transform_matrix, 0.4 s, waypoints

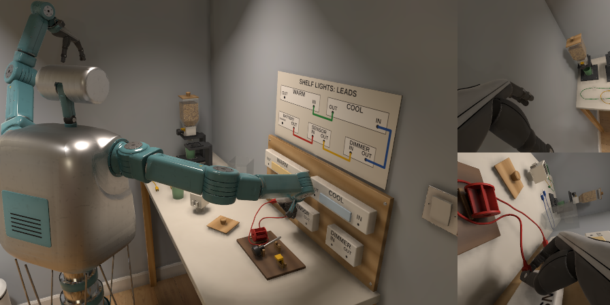R 347 -687 80, 41 -27 -87, 56 83 0, 0, tips 21 40 123, 16 60 126, 7 45 63. L 479 344 585, 0 0 -100, -100 0 0, 96, tips 15 12 123, 21 -106 124, 4 -106 125. Base. Camera -744 -841 706, 88 32 -34, 34 -94 0
right matrix: -0.723 0.558 0.407 0.347 0.486 0.830 -0.274 -0.687 -0.490 0.000 -0.871 0.080; gripper: 0.000; thumb: 0.021 0.040 0.123; index: 0.016 0.060 0.126; middle: 0.007 0.045 0.063
left matrix: 0.001 -1.000 0.000 0.479 -1.000 -0.001 -0.005 0.344 0.005 0.000 -1.000 0.585; gripper: 0.096; thumb: 0.015 0.012 0.123; index: 0.021 -0.106 0.124; middle: 0.004 -0.106 0.125
base: 0.000 0.000 0.000

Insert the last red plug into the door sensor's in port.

right matrix: -0.727 0.545 0.418 0.354 0.471 0.838 -0.275 -0.694 -0.500 -0.003 -0.866 0.079; thumb: 0.022 0.078 0.100; index: 0.025 0.015 0.098; middle: 0.006 0.045 0.063
left matrix: 0.001 -1.000 -0.001 0.480 -1.000 -0.001 -0.003 0.342 0.003 0.001 -1.000 0.585
